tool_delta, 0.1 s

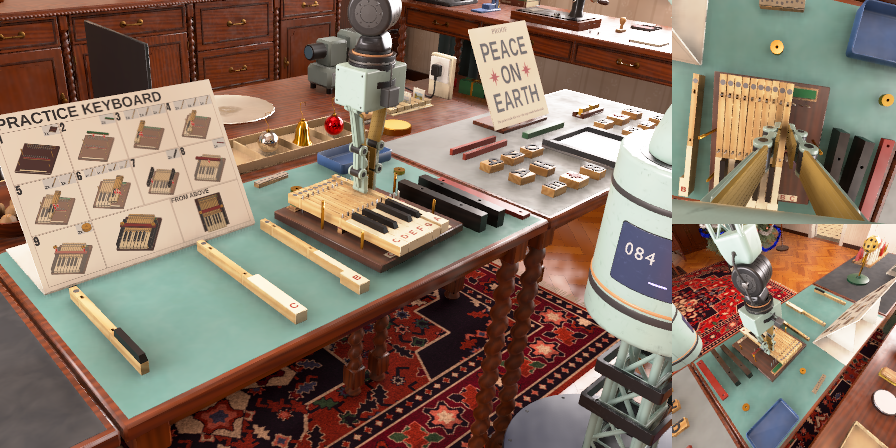R 78 546 1276, 0 100 0, 71 0 71, 11. Base. Camera 624, 2 45 89, 100 -3 0

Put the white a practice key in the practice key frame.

R500500500500500500515 B500500500
